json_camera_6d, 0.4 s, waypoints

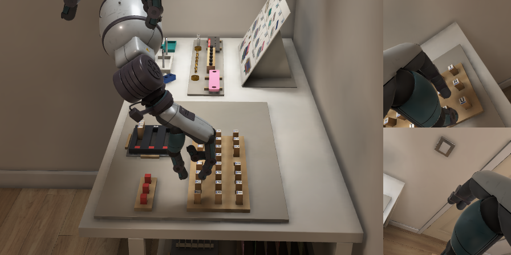R -131 -186 914, 1 89 45, 98 9 -19, 119, tips 21 -14 152, 30 130 154, 6 130 155. L 3 101 1297, 1 89 47, -100 1 0, 10, tips 21 -36 154, 24 -79 154, 9 -55 93. Camera 768, -1 -89 -45
{"right": {"position": [-0.131, -0.186, 0.914], "rotation": [0.206, -0.442, 0.873, 0.979, 0.086, -0.187], "gripper": 0.119, "thumb": [0.021, -0.014, 0.152], "index": [0.030, 0.130, 0.154], "middle": [0.006, 0.130, 0.155]}, "left": {"position": [0.003, 0.101, 1.297], "rotation": [0.003, 0.465, -0.885, -1.000, 0.006, 0.000], "gripper": 0.010, "thumb": [0.021, -0.036, 0.154], "index": [0.024, -0.079, 0.154], "middle": [0.009, -0.055, 0.093]}}

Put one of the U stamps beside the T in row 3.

{"right": {"position": [-0.130, -0.185, 0.915], "rotation": [0.206, -0.443, 0.873, 0.979, 0.086, -0.187], "gripper": 0.119, "thumb": [0.021, -0.014, 0.152], "index": [0.030, 0.130, 0.154], "middle": [0.006, 0.130, 0.155]}, "left": {"position": [0.013, 0.126, 1.290], "rotation": [-0.002, 0.464, -0.886, -1.000, 0.014, 0.010], "gripper": 0.010, "thumb": [0.021, -0.036, 0.154], "index": [0.024, -0.079, 0.155], "middle": [0.009, -0.055, 0.093]}}
